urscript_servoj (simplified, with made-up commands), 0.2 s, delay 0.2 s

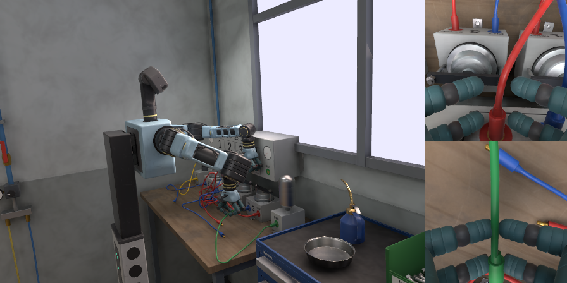R joints 61 56 -95 124 61 -77 -47, 338 -180 68, -2 -1 -100, -48 88 0, 1, tips 19 -8 107, 19 9 107, -19 12 106, -19 -12 106. L joints 82 -7 -80 56 74 -92 -27, 526 -76 221, 6 0 -100, -4 100 0, 21, tips 19 19 109, 19 -18 108, -19 -19 109, -19 18 108. Torso joints 824. Base. Camera -325 -1436 674, 42 89 -17, 90 -44 -7
right: servoj([1.0709, 0.9782, -1.6510, 2.1596, 1.0618, -1.3403, -0.8160])
right: rq_move(253)
right: set_thumb([0.019, -0.008, 0.107])
right: set_index([0.019, 0.009, 0.107])
right: set_middle([-0.019, 0.012, 0.106])
right: set_ring([-0.019, -0.012, 0.106])
left: servoj([1.4251, -0.1141, -1.4027, 0.9694, 1.2932, -1.6088, -0.4735])
left: rq_move(207)
left: set_thumb([0.019, 0.019, 0.109])
left: set_index([0.019, -0.018, 0.108])
left: set_middle([-0.019, -0.019, 0.109])
left: set_ring([-0.019, 0.018, 0.108])
set_torso([0.824])
set_base([0.000, 0.000, 0.0000])

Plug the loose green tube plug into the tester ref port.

right: servoj([1.2089, 1.2928, -1.4689, 2.1943, 1.3311, -1.4157, -0.8445])
right: rq_move(254)
right: set_thumb([0.019, 0.008, 0.092])
right: set_index([0.019, -0.014, 0.082])
right: set_middle([-0.019, -0.010, 0.084])
right: set_ring([-0.019, 0.010, 0.084])
left: servoj([1.4561, -0.0788, -1.3672, 1.1022, 1.3227, -1.6851, -0.3887])
left: rq_move(201)
left: set_thumb([0.019, 0.020, 0.109])
left: set_index([0.019, -0.020, 0.109])
left: set_middle([-0.019, -0.020, 0.109])
left: set_ring([-0.019, 0.020, 0.109])
set_base([-0.001, 0.000, 0.0000])
